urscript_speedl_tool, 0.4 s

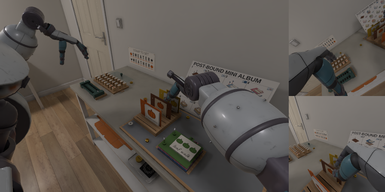R 107 384 571, -46 83 33, 45 -11 89, 4, tips 22 40 153, 24 76 154, 9 54 92. L -423 270 823, 0 100 0, -76 0 -65, 119, tips 21 14 152, 30 -130 154, 6 -130 154. Base. Camera 1353, -2 55 83, 100 3 0

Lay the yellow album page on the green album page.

speedl(in_tool([0.017, 0.091, 0.025, -0.20, 0.28, 0.57]), a=5) # right
rq_move(255) # right
set_thumb([0.003, 0.028, -0.007]) # right
set_index([0.006, -0.026, -0.008]) # right
set_middle([0.000, 0.000, -0.003]) # right
speedl(in_tool([0.000, 0.000, 0.000, 0.00, 0.00, 0.00]), a=5) # left
rq_move(0) # left
set_thumb([0.000, 0.000, 0.000]) # left
set_index([0.000, 0.000, 0.000]) # left
set_middle([0.000, 0.000, 0.000]) # left
set_base([0.000, 0.000, 0.000])
